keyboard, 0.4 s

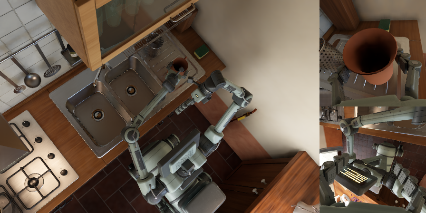R 322 1135 294, -37 88 -31, 71 48 52, 116. L 376 1416 629, 40 55 73, 88 0 -48, 93. Camera 1548, 17 95 25, 98 -18 0

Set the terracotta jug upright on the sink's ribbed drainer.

L> z23
